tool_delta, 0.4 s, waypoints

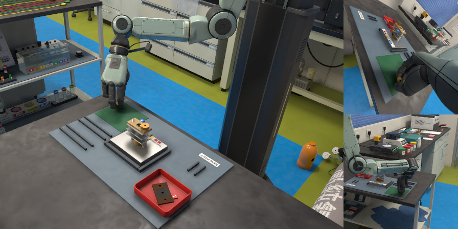R -140 610 968, 0 100 0, -14 0 -99, 16, tips 20 38 148, 31 71 150, 8 75 150, -13 48 75. Base. Camera 641, 4 56 83, 100 -8 0

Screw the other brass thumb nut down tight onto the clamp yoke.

R511522445499500483484t501508498i499496499m500496498r500501495 B500500500
